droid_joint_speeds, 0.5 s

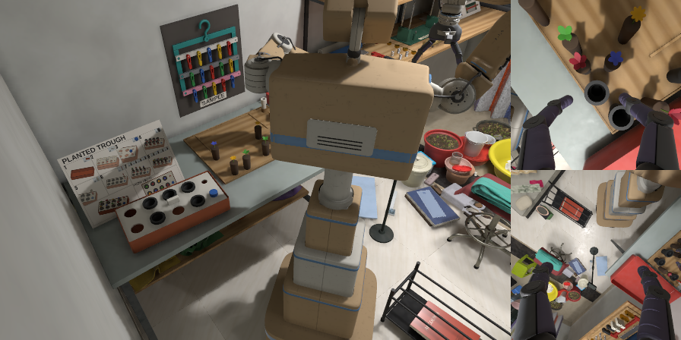R joints 154 33 -113 116 -83 53 75, 292 -252 527, 0 0 -100, 0 100 0, 126, tips 0 -74 146, 0 74 147. L joints 86 9 -125 68 -73 6 -10, 401 273 135, -11 29 -95, 94 35 0, 70, tips 0 44 146, 0 -43 146. Torso joints 660. Base. Camera -996 -69 1127, 70 27 -66, 31 -95 -5

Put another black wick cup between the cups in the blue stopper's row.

[0.00, 0.00, 0.00, 0.00, 0.00, 0.00, 0.00, 0.00, 0.000, 0.000, 0.000, 0.000, 0.000, 0.000, -0.09, -0.04, -0.04, -0.11, 0.07, -0.03, -0.03, 0.44, 0.000, 0.000, 0.000, 0.000, 0.000, 0.000, 0.000, 0.000, 0.000, 0.000]
